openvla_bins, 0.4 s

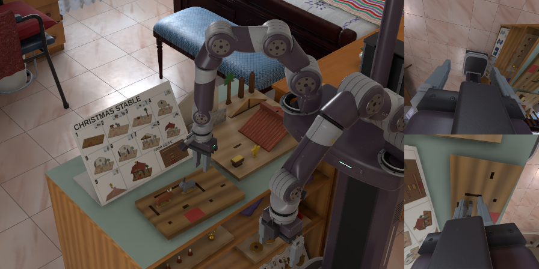R -1 105 2156, -1 79 61, 83 35 -44, 28. L 198 295 1616, 0 79 62, -66 -46 59, 94. Base. Camera 1523, 0 -79 -62

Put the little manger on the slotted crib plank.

167 114 159 129 46 63 179 128 128 128 128 128 128 255 128 128 128
